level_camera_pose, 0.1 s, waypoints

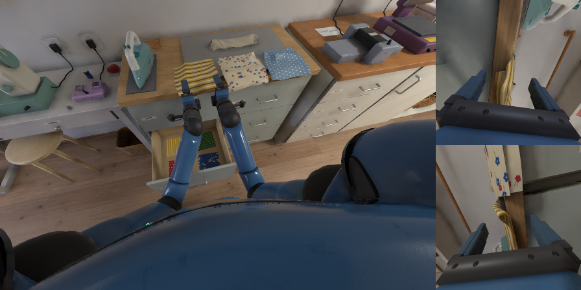R -7 479 575, -25 12 96, 2 99 -11, 90. L -145 479 539, -25 11 96, -3 -99 11, 90. Base. Camera 1334, 0 88 48, 100 0 0
R498620394475512596502599489090 L464620385475511596497401511090 B500500500

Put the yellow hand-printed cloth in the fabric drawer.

hold
